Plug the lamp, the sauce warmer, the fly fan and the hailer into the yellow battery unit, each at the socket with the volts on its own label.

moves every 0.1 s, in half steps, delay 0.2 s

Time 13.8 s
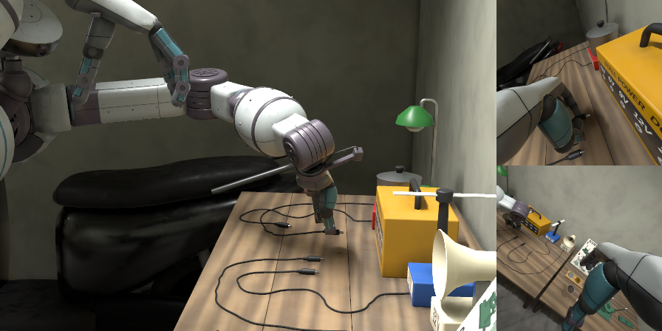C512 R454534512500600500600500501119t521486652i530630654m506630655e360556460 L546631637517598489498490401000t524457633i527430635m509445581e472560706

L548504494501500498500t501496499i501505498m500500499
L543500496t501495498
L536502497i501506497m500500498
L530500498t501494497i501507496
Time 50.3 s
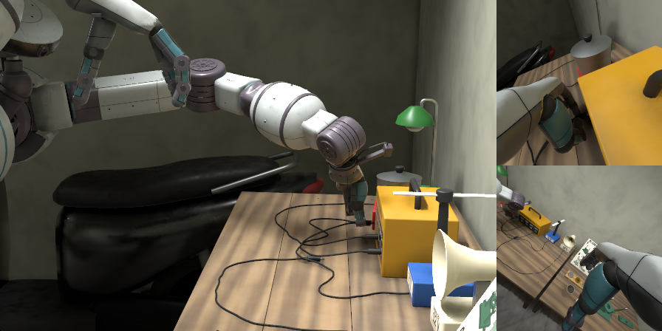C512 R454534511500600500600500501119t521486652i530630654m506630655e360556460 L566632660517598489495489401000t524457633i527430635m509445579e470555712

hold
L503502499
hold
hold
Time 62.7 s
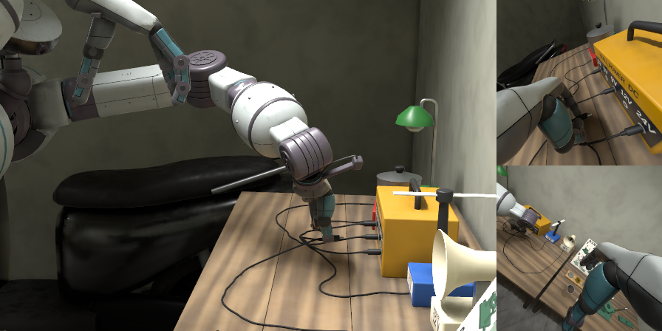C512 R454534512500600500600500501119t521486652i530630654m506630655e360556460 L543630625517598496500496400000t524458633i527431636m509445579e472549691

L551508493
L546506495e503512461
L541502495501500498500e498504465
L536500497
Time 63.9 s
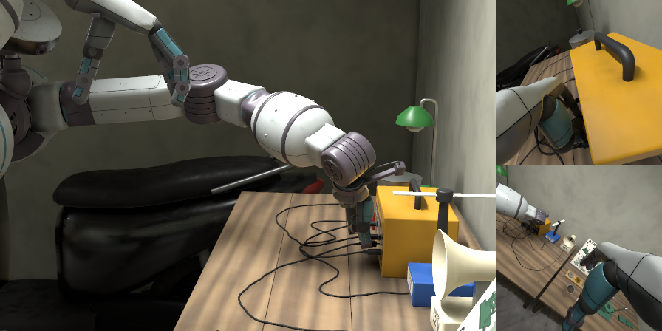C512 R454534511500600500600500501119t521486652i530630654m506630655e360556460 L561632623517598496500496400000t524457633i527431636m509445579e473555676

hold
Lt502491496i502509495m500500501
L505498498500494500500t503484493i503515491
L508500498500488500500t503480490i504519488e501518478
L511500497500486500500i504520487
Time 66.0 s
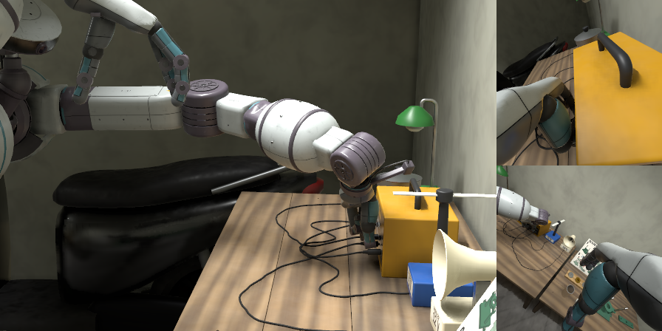C512 R454534511500600500600500501119t521486652i530630654m506630655e360556460 L563632622517598498508496400000t521456633i528431636m509445579e473562674

L496506503500514500500t500501500
L496506500500512500500i500499500
L496506498500508500500t499503500i499496500
Lt501506500i499492499m500501505
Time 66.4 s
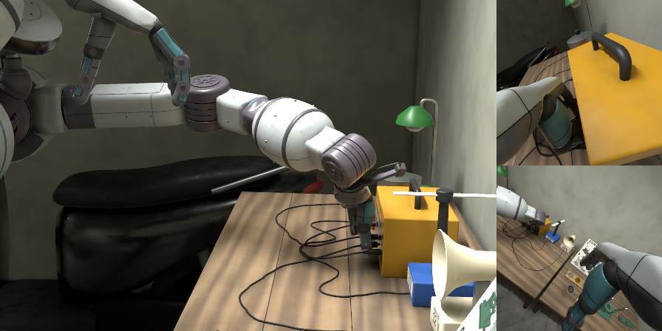C512 R454534512500600500600500501119t521486652i530630654m506630655e360556460 L562633623517598496498496400000t521457633i527430636m509445579e473561678

Lt503507501i499492499m500500507
Lt504507501i499493499m500500507
Lt504506501i499495500m500500507
L504504502t504502501i500499501m499501508
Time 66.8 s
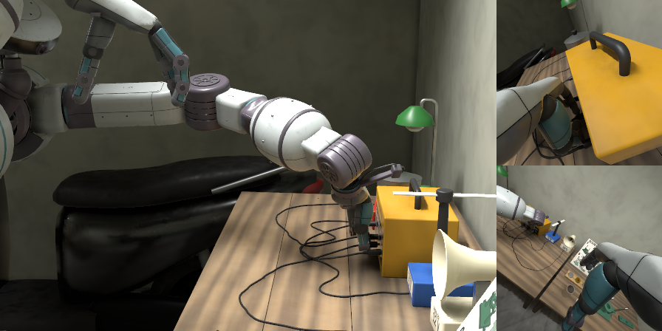C512 R454534511500600500600500501119t521486652i530630654m506630655e360556460 L561633623517598495494496400006t521461632i527424634m509445584e473560680

Lt502499501i500502501
Lt502498501i500503501
Lt501496501i500504501
Lt501496500i500504500
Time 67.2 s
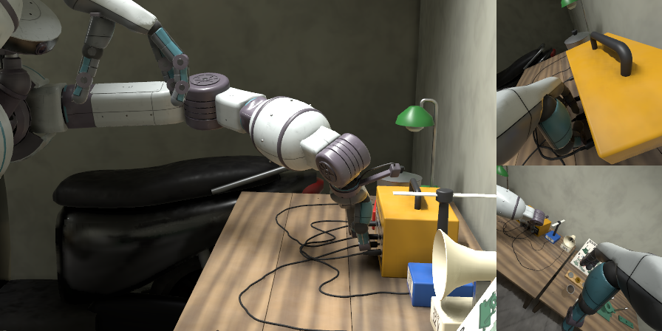C512 R454534511500600500600500501119t521486652i530630654m506630655e360556460 L561633623518598495493496400007t523462633i526424635m508446593e473560680

Lt501496500i501505500
Lt501502500i501505500
Lt500501500i500501500
Lt501497498i500502498m500500498
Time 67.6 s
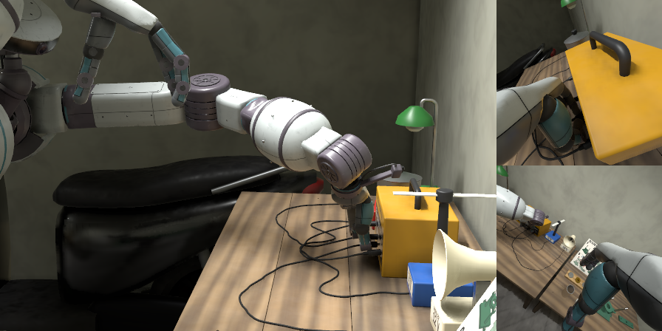C512 R454534511500600500600500501119t521486652i530630654m506630655e360556460 L562634623517598495494496400000t524458633i527428635m508446593e473561680

Lt501494497i501504497m501501496
Lt501493497i501505497
Lt501493498i501506498m500500496
Lm500500496
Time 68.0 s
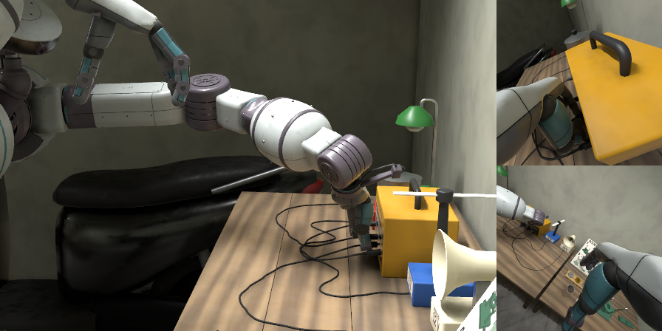C512 R454534511500600500600500501119t521486652i530630654m506630655e360556460 L562634623517598495494496400000t524457632i527430635m509447590e473561680

Lm500500496
Li501506497m500500496
L501500498m500500496
L504498497499494502500t501492497i501508496m500500496
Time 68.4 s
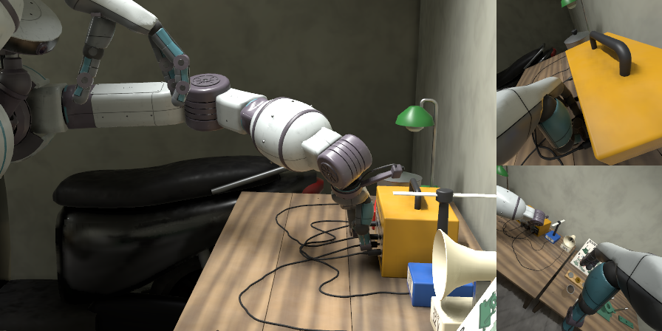C512 R454534511500600500600500501119t521486652i530630654m506630655e360556460 L562634623517598495494496400000t524457633i527430635m509447585e473561680

L507496495499488502500m500499497
L509496496500486500500t502490495i502510494m500499498
L512496495500490500500t503488494i502512493m500498498
L513498498500494500500t504487494i503514492
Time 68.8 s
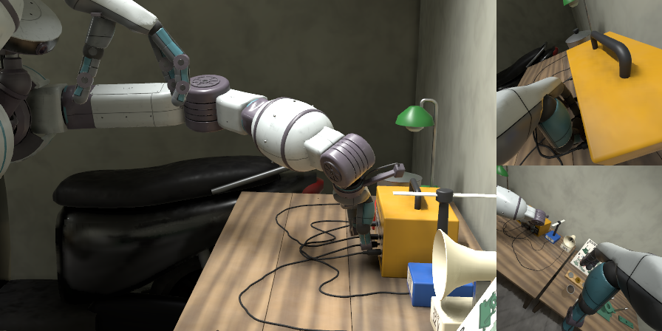C512 R454534512500600500600500501119t521486652i530630654m506630655e360556460 L562633622517598496500496400000t523456632i527430635m509446581e473562676

L514500499500494500500t504485493i503516491
L515502497t506483492i504517489e498514478
L517502498500496500500t506483491i502518488e498516478
Le500516487
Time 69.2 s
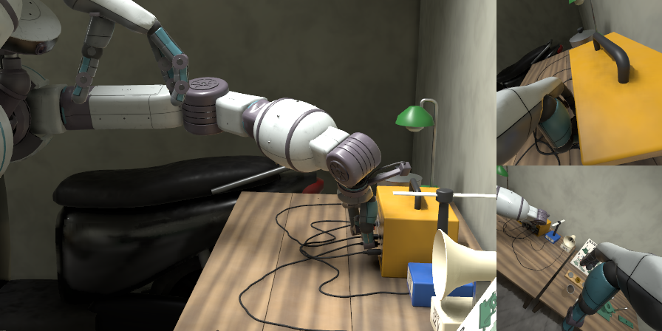C512 R453534512500600500600500501119t521486652i530630654m506630655e360556460 L563633622517598496505495400000t521455632i530430635m509444579e473563672

Lt507483491
L509502500
hold
hold
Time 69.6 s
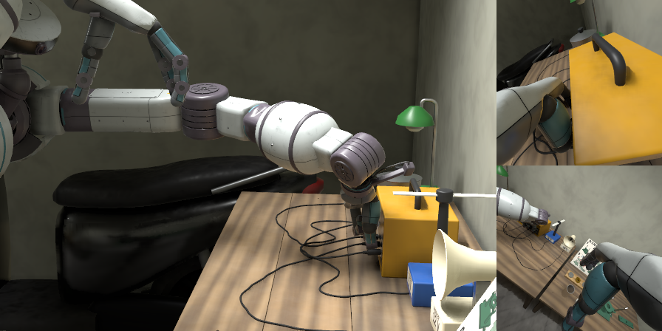C512 R453534512500600500600500501119t521486652i530630654m506630655e360556460 L564633622517598496506495400000t521455632i528430635m509444579e473565672

L506502501502504501500
L501502503502510501500
L498502504500514500500
L495502504500514500500
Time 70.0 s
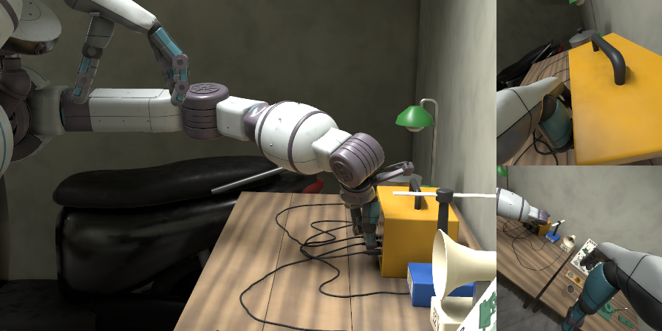C512 R454534511500600500600500501119t521486652i530630654m506630655e360556460 L564633622517598497503496400000t521455632i528430635m509444579e473565674

hold
hold
hold
Lt502490495i501510494
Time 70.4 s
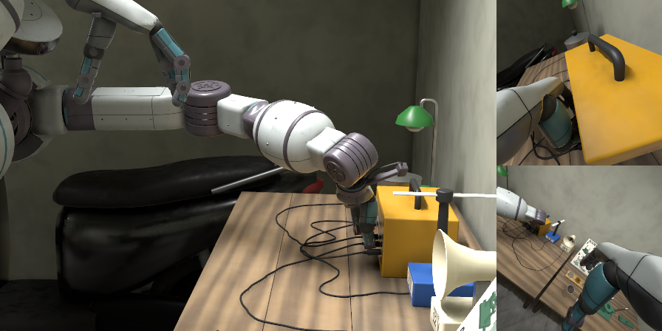C512 R454534511500600500600500501119t521486652i530630654m506630655e360556460 L564633622517598495497496400000t522455632i528430635m509444579e474564677

L500500500t500499500i500501500
Lt500501500i501500500
Li501499500
L500500500t501501500
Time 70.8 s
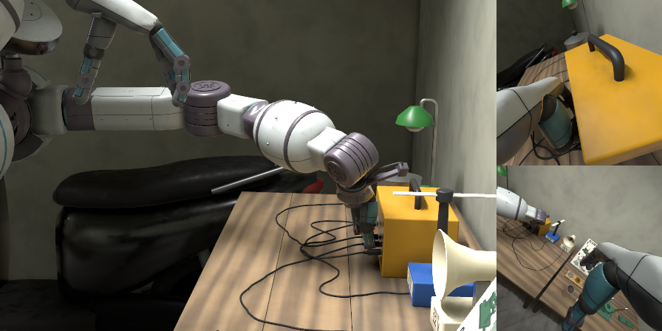C512 R454534512500600500600500501119t521486652i530630654m506630655e360556460 L564633622517598495497496400000t522457633i528429636m509444579e473564677

L498498499i500499500
L497496501t500504500i499495500
L496496500t501507500i498491499m500501506
L493490501t501505501i498493500m500500507
L487482502t501501501i499497500m500500507
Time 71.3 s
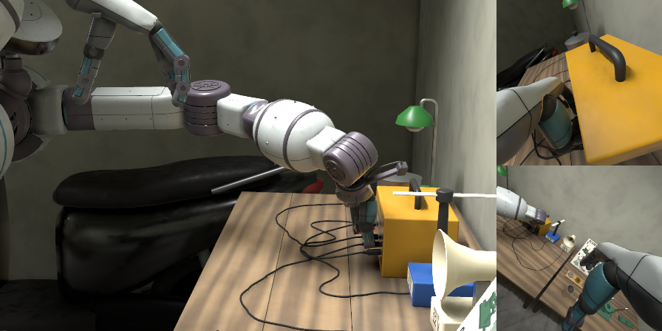C512 R454534511500600500600500501119t521486652i530630654m506630655e360556460 L563632622517598495497496400006t522461632i527424635m509445581e473564678

L479472505m500500507e500474521
L468464505t501499500i500501500m500501506
L454454505t501500500m500501504
L442452507m500500502
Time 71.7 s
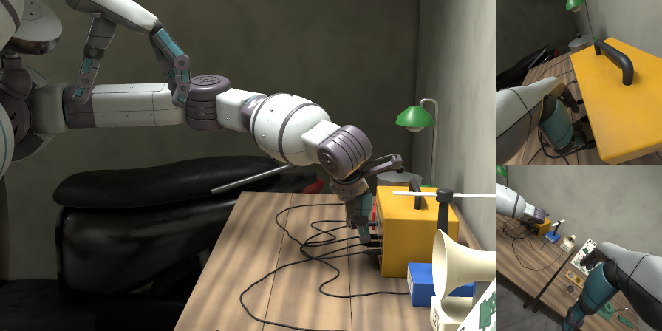C512 R454534511500600500600500501119t521486652i530630654m506630655e360556460 L559626623518598496497496400009t524462633i526421635m509445590e473559683

L430450508e493450551
L423450509e487420545
L422452510e480406537
L427456509500500504500e479410527
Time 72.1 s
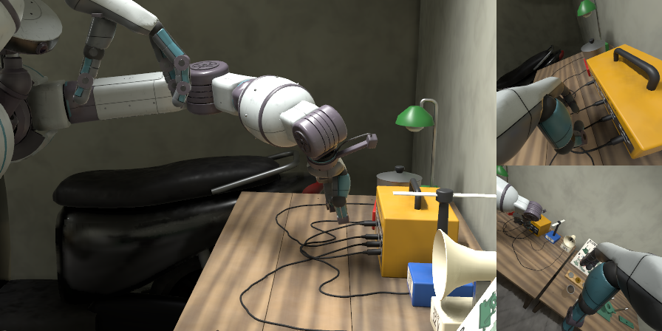C512 R454534512500600500600500501119t521486652i530630654m506630655e360556460 L545616625519598495496496400009t524462633i526421635m509446592e472548693

L442464507e481434522
L454472505e488464518
L469480504e492476511
L478488502e493478505
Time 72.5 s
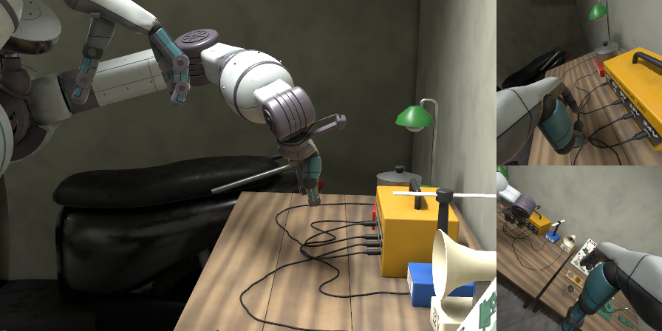C512 R454534511500600500600500501119t521486652i530630654m506630655e360556460 L532608626518598495496496400009t524462633i526421635m509446592e468534699

L490494502e495484502
Le498494499
L500502500
hold
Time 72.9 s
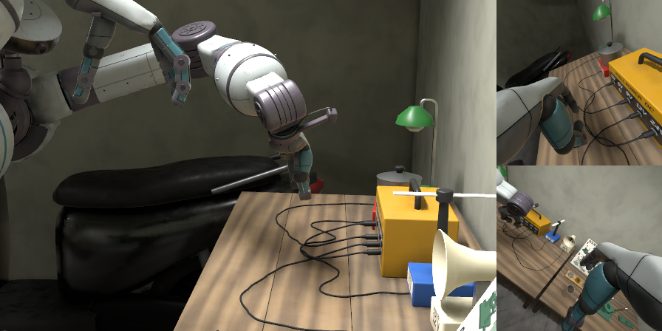C512 R454534511500600500600500501119t521486652i530630654m506630655e360556460 L529607627517598495496496400009t524462633i526421635m509446592e467531700

L500500500
hold
hold
hold
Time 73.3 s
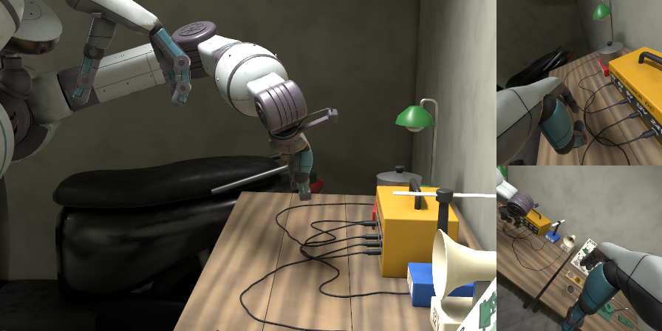C512 R454534511500600500600500501119t521486652i530630654m506630655e360556460 L529607627517598495497496400009t524462633i526421635m509446592e467531699

hold
hold
hold
hold
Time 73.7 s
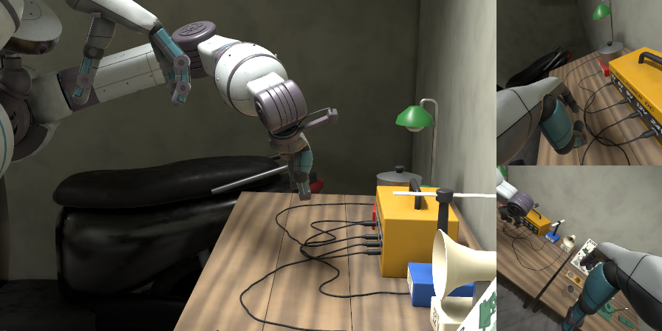C512 R454534511500600500600500501119t521486652i530630654m506630655e360556460 L529607627517598495497496400009t524462633i526421635m509446592e467531699

hold
hold
hold
hold
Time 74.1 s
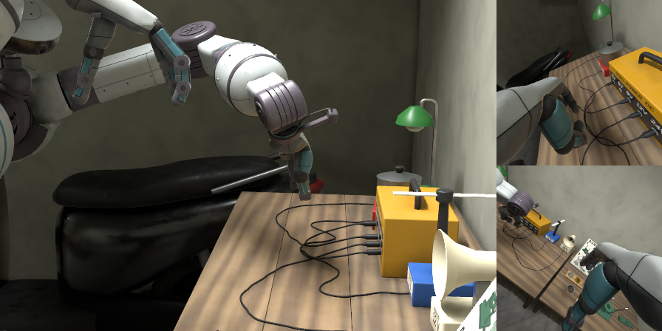C512 R454534511500600500600500501119t521486652i530630654m506630655e360556460 L529607627517598495497496400009t524462633i526421635m509446592e467531699

done
